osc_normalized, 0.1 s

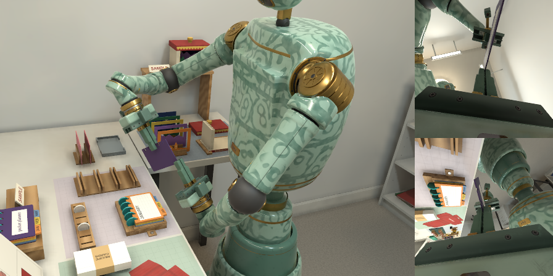R 385 -89 967, -41 45 -80, -82 -56 11, 2. L 325 -5 944, 41 -44 80, 82 56 -11, 1. Base. Camera 628 980 1546, -33 -83 -44, -94 33 8

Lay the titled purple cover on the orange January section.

[0.003, 0.000, -0.003, 0.000, 0.000, 0.000, 0.60, 0.000, 0.000, 0.000, 0.000, 0.000, 0.000, 0.99, 0.000, 0.000, 0.000]
